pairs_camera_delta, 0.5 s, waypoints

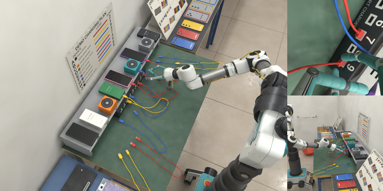R 31 -117 1700, -73 3 68, -53 -65 -54, 49, tips 0 53 154, 17 10 199, -17 10 199. Base. Camera 1385, -1 -55 -83

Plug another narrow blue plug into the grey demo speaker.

position x=+72 y=-11 z=-55 rotation rx=+0.0 ry=-0.2 rz=-0.4 grip=-1 thumb thumb_x=+0 thumb_y=+0 thumb_z=+0 index index_x=+1 index_y=+0 index_z=-1 middle middle_x=+0 middle_y=+0 middle_z=+0 | base forward=+0 left=+0 turn_left=+0.0
